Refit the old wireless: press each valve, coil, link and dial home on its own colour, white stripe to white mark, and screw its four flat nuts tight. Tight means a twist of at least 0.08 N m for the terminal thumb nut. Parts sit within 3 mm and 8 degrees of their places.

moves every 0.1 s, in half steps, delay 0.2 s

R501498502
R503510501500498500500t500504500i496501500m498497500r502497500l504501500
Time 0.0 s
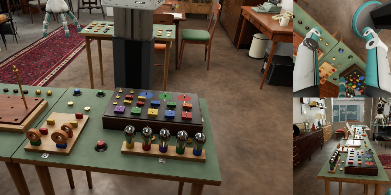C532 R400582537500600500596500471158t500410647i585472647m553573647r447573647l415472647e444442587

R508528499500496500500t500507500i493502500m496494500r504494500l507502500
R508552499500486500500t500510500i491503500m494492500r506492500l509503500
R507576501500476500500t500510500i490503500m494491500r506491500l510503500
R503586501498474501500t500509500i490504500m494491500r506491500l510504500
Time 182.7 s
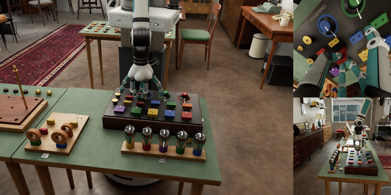C532 R502629459501600502486502401008t500487646i589471645m507510646r493510646l411471646e497474502

R499508503
R499502503
hold
Rm491479485r508482487l500500499
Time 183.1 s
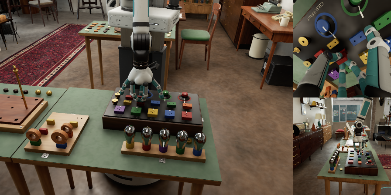C532 R502631459501600502486502401008t500487646i589471645m507510646r493510646l411471646e497476500

hold
R499504503
R499510503
R499514503
R499514503
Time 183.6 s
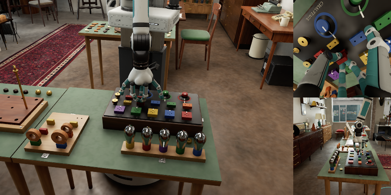C532 R502632459501600502486502401008t500487646i589471645m507510646r493510645l411471645e497477500

R499520503t500526481m490478483r509480486
R499524503t500529478m485478481r514480483
R499526503t500531475m483477479r516478480
R499526503
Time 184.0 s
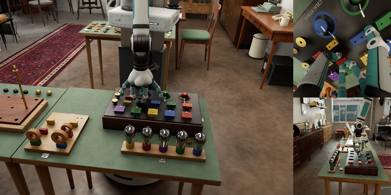C532 R502633459501600501486502401007t500487646i589471645m506509645r494509645l411471645e497477499

R499526503r515478481
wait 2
R499518503
R499508503
R499502503
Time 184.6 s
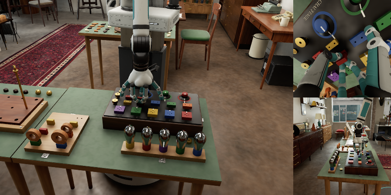C532 R502633459501600501486501401007t500487645i589471645m506509645r494509644l411471645e497478499

R499498503
R499496503
R499494503
Rt500529478i499500500m485478480r514479482l500500501
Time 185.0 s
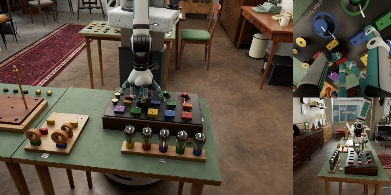C532 R502633459501600502486502401008t500487645i589471645m506510646r494510645l411471645e497477499

Rm485477480r515478481
Rt500531476m484476478r516477480
Ri501500500
Rt500515490i494502501m494491492r505492493l492498495
Rt500491500i494502501m505507500r495507500l488497492
Rt500487499i495502501l487496492
Rt500488498i494502501m505507500r495507500l487496490
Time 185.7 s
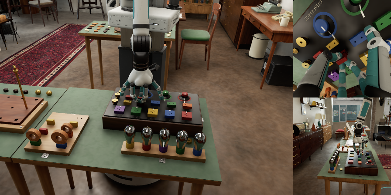C532 R502633459501600502486502401009t500487646i586472646m506510646r493510645l408470644e497477499

Rt500493501m506507500r494507500l487496490
Rt500502502m503503501r497503501
Rt500504502i498501500m501500501r499500501l494498495
Rt500505501r501498502
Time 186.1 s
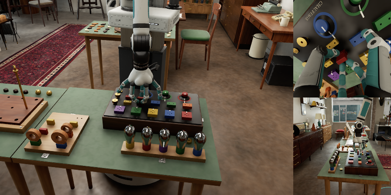C532 R502632459501600502486502401030t500475645i579474647m512518645r488518645l392465633e497477500

hold
hold
hold
hold
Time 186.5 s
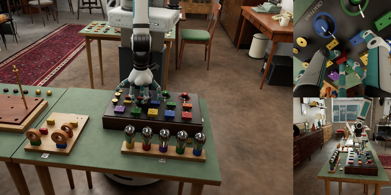C532 R502632459501600502486502401025t500480646i578475647m512517646r488517647l389464630e497477500

R497480503
R494462501
R478454494
R458458488
R429472478
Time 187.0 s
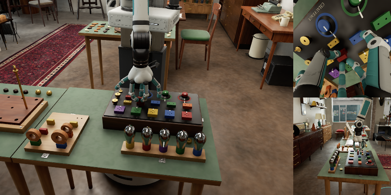C532 R501627459501600502486502401025t500480646i578475647m512517646r488517647l389464630e496472503

R408486468
R395498465
R393506466
R393510466498498501500
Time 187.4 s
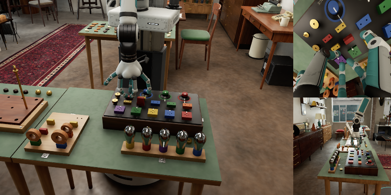C532 R485623453501600502486502401025t500480646i578475647m512517646r488517647l388464630e485472503

R393514466
R393518466497498503500
R395524465
R398530466
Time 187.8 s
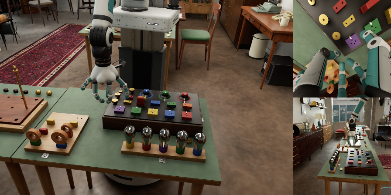C532 R461625445501600501487501401025t500480646i578475647m512517646r488517647l388464630e473479499

R403538468498500501500
R421550474
R442558482
R467558490
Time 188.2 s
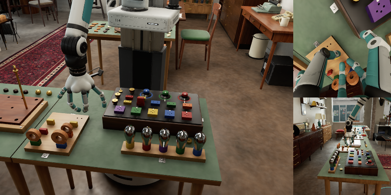C532 R440633437500600500488501401025t500480646i578475647m512517646r488517647l388464630e461492495

R486554497498498501500
R496542502
R501528502
R501514502
